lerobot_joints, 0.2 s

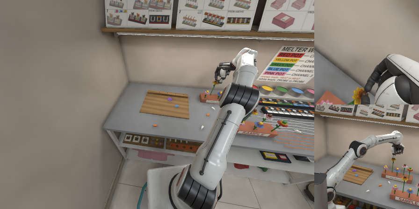R joints 40 44 50 5 62 -54, 730 -448 199, 4 -1 -100, 98 -19 4, 3, tips 24 48 155, 26 80 158, 9 64 89, -15 61 79, -32 59 72. Torso joints 419. Base. Camera 23 145 689, 70 -8 -71, -12 -99 0
{"j1.pos": 39.9, "j2.pos": 43.6, "j3.pos": 49.5, "j4.pos": 5.1, "j5.pos": 62.4, "j6.pos": -53.6, "grip.pos": 2, "thumb_x.pos": 24.3, "thumb_y.pos": 47.6, "thumb_z.pos": 155.2, "index_x.pos": 25.9, "index_y.pos": 80.1, "index_z.pos": 157.6, "middle_x.pos": 9.4, "middle_y.pos": 63.8, "middle_z.pos": 89.2, "ring_x.pos": -14.6, "ring_y.pos": 61.3, "ring_z.pos": 79.0, "little_x.pos": -31.6, "little_y.pos": 59.3, "little_z.pos": 72.0, "t1.pos": 419.4, "forward.pos": 0.0, "left.pos": 0.0, "turn_left.pos": 0.0}

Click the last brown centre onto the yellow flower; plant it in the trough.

{"j1.pos": 40.1, "j2.pos": 42.9, "j3.pos": 52.0, "j4.pos": 6.7, "j5.pos": 60.1, "j6.pos": -54.1, "grip.pos": 0, "thumb_x.pos": 25.3, "thumb_y.pos": 59.6, "thumb_z.pos": 150.2, "index_x.pos": 28.0, "index_y.pos": 69.0, "index_z.pos": 151.5, "middle_x.pos": 9.4, "middle_y.pos": 63.9, "middle_z.pos": 88.6, "ring_x.pos": -15.1, "ring_y.pos": 61.8, "ring_z.pos": 79.1, "little_x.pos": -31.0, "little_y.pos": 59.3, "little_z.pos": 72.2, "t1.pos": 419.4, "forward.pos": 0.2, "left.pos": 0.2, "turn_left.pos": 0.0}
